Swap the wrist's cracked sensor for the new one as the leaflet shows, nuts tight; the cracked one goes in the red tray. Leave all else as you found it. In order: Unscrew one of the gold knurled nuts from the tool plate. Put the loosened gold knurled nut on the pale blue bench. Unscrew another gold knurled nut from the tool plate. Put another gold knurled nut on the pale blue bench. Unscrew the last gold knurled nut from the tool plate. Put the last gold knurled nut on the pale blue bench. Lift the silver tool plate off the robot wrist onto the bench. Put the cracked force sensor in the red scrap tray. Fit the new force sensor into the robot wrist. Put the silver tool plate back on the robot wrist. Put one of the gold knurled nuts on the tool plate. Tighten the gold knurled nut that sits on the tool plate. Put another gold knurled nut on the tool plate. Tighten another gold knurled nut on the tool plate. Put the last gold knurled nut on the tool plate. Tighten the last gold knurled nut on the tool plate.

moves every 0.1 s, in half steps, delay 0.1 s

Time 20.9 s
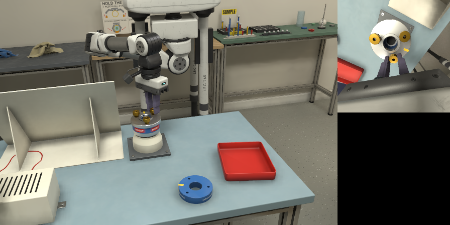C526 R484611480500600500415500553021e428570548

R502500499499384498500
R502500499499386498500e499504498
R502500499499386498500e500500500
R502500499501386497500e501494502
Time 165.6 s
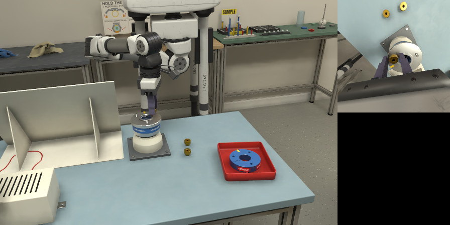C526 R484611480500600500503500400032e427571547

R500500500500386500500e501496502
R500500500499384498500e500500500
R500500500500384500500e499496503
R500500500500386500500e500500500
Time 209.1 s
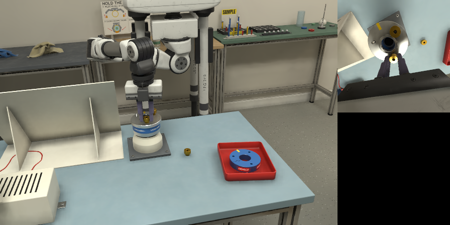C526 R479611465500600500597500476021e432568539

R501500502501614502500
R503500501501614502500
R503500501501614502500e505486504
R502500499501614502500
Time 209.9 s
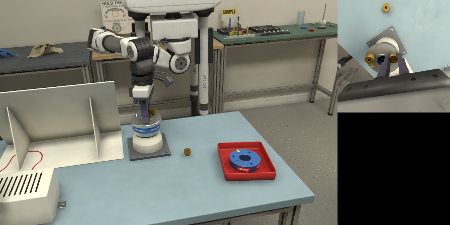C526 R478611465500600500467500406021e433563541

R503500498501614502500e501502497
R502500499501616502500e502498496
R502500499498614501500e499504498
R502500499498614501500e499504498
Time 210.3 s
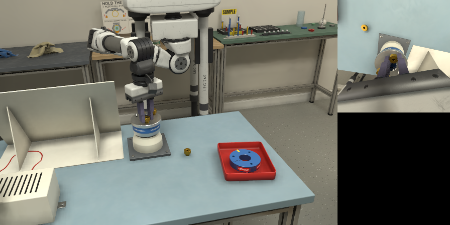C526 R479611465500600500404500471021e433563541

R501500497498614501500e501496502
R501500497500614500500e501502497
R501500497501614502500
R501500497501614502500e501500497
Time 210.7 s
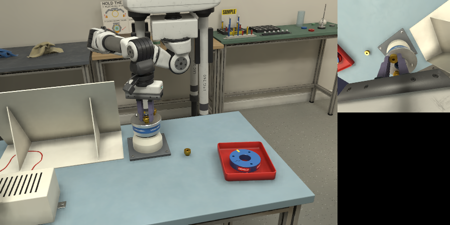C526 R479611465500600500409500542021e433562542

R501500497499608503510e499504498
R501500497499568503500
R501500497500518500500
R501500497500458500500
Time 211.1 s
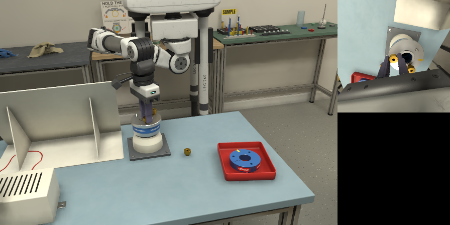C526 R479611465500600500450500587021e433563541

R500500500500412500500
R500500500500390500500
R500500500500386500500
R500500500500386500500
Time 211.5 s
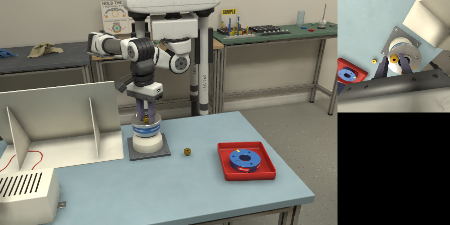C526 R479611465500600500409500541031e432569539

R498500501500386500500
R500500500499384498500e499506498
R500500500502384499500
R500500500500386500500e501494502
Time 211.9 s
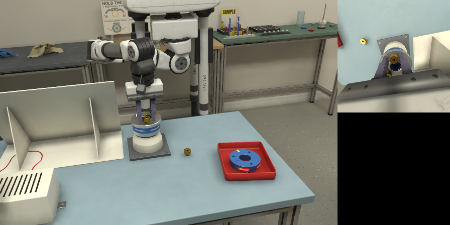C526 R479611465500600500409500459031e431572538

R500502500499386498500e501494502
R500500500499386498500
R500500500500386500500e500500500
R500500500500386500500e501494502
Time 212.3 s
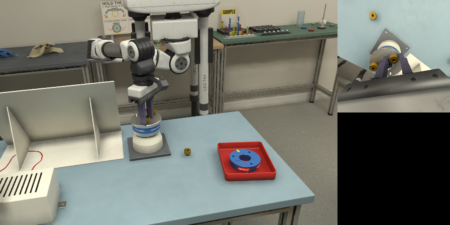C526 R479611465500600500468500405031e431572538

R500498500500386500500e500500500
R500500500502386499500e501494502
R500502500502386499500
R500500500500386500500e500500500
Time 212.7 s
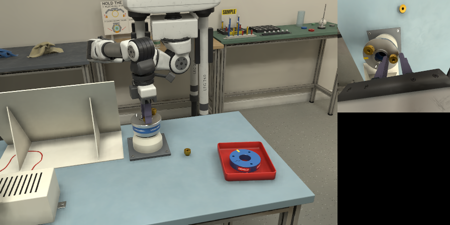C526 R479611465500600500558500418031e431572538

R500500500500386500500e499498503
R500500500500386500500
R500500500502386499500e499504498
R500500500501386497500e501494502
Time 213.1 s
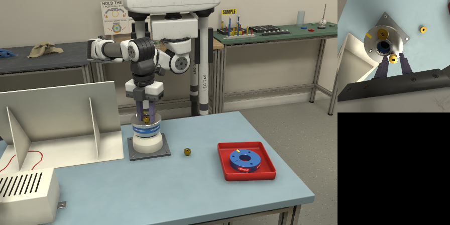C526 R479611465500600500597500478031e431573538

R500498500499394498478
R500500500500432500500
hold
hold
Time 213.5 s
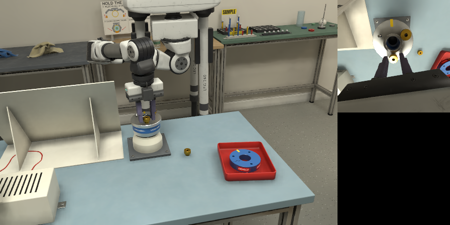C526 R479611464500600500593500538024e431573538

hold
hold
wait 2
R501500502500546500500
R501500502500590500500
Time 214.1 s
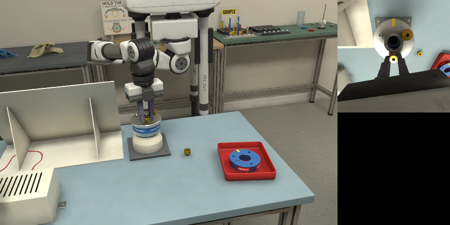C526 R479611464500600500597500526020e431573538

R501500502498612501500
R501500502501614502500
R501500502501616502500e509460513
R501500502501616502500
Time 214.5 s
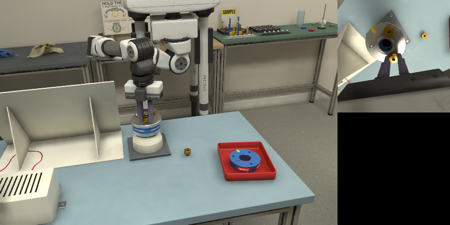C526 R478611464500600500590500457020e432566540

R503500501501616502500e506478506
R503500501501616502500e503492501
R503500501500614500500e503492501
R503500501500614500500e502500499
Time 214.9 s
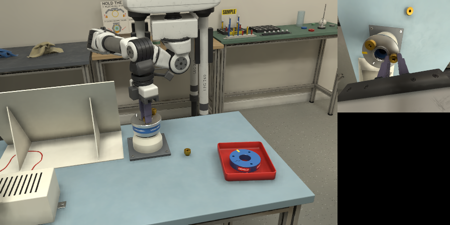C526 R478611465500600500528500404020e433563542

R503500501501616502500e502500499
R504500500501616502500e500506496
R503500498501616502500
R503500498500614500500e501502497
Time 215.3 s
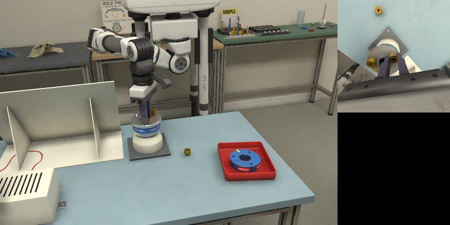C526 R478611465500600500440500420020e433562542

R503500498500616500500e500502500
R503500498498616501500e498510497
R502500496498616501500
R502500496498614501500e501500497
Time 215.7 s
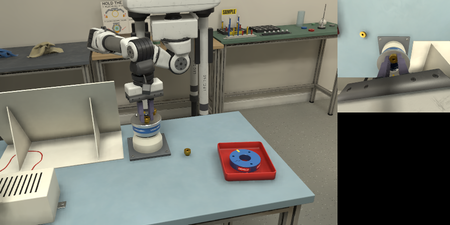C526 R479611465500600500402500481020e433563542

R501500497498616501500e499502498
R501500497498616501500e502496499
R501500497499616503500e502500496
R501500497501608502511
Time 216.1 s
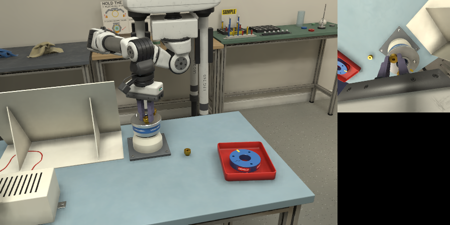C526 R479611465500600500420500560020e433563541

R501500497500568500500
R499500498498518501500
R499500498498458501500
R499500498500414500500
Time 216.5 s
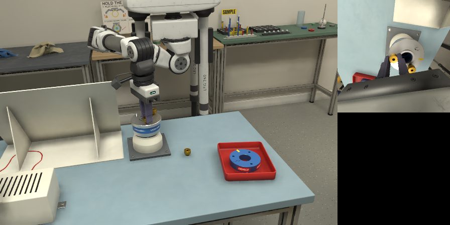C526 R479611465500600500439500579031e433563542

R502500499500392500500
R500500500500386500500
R500500500500386500500
R500500500500386500500
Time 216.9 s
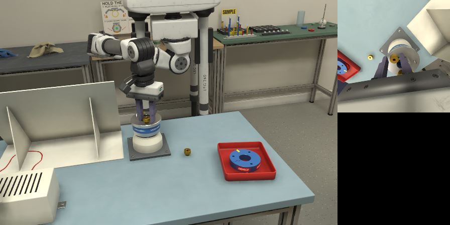C526 R479611465500600500402500521031e432569539

R500500500500386500500e498510497
R500502500500386500500
R500500500502386499500e499506498
R500500500502386499500e501494502
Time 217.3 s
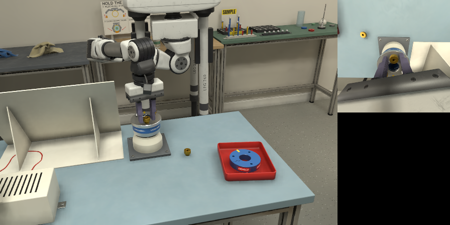C526 R479611465500600500419500442031e431572538

R500500500499386498500
R500500500499386498500e499498503
R500502500502386499500e501494502
R500500500500386500500
